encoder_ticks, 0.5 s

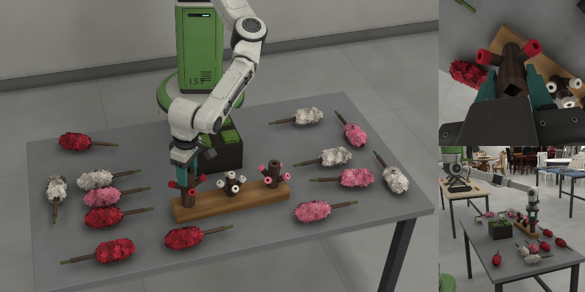R joints -32 71 93 59 -75 -77 89, 912 -23 850, 0 0 -100, -88 47 0, 42. Torso joints 478. Base. Camera 2179 43 2005, -77 2 -63, 1 100 1
1681,2855,3111,2717,1193,1166,3063,42,478,0,0,2048

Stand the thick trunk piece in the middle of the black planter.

1664,2903,3108,2769,1161,1130,3038,33,478,0,0,2048
